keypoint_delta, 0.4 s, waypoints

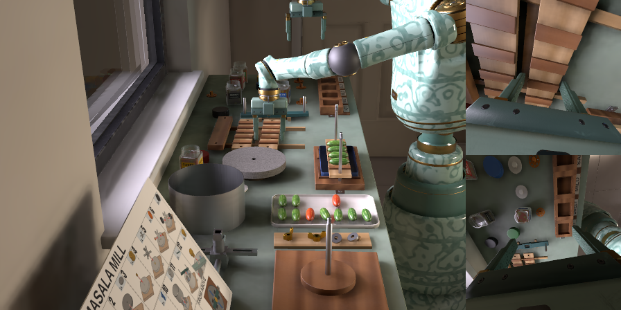R 241 524 2242, 0 100 -1, 100 0 3, 110. L 88 749 1862, -2 99 -14, 99 0 -11, 70. Base. Camera 774, -2 40 92, 100 4 0

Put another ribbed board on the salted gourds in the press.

R500500500 L501502500499501501499500501
